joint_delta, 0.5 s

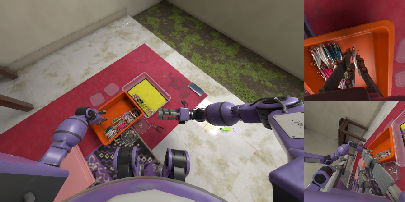R joints 79 57 -103 75 29 65 -91, 445 -48 295, 0 100 0, 17 0 -98, 36. L joints 31 34 5 75 34 -62 129, 417 423 81, 0 0 -100, 73 69 0, 12. Torso joints 54. Head 3 69. Camera 280 3 929, 37 2 -93, 5 -100 0

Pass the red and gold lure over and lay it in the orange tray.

L551474488367494579454496
